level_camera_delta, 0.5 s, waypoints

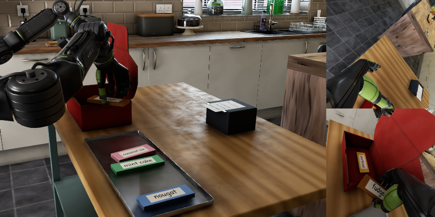R -157 291 988, 0 100 1, 30 0 95, 41, tips 15 18 124, 21 74 125, 3 73 125, -13 73 121, -28 71 109. L -228 178 1399, 68 32 -66, -37 -63 -69, 96, tips 15 12 123, 21 -106 124, 4 -106 125, -13 -107 122, -28 -104 102. Base. Camera 403, 0 31 95, 100 -1 0

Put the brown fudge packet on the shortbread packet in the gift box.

R475499565500541501486t499511499i500495499m501495499r500498500l500501500 L500500500500500500500 B500500500
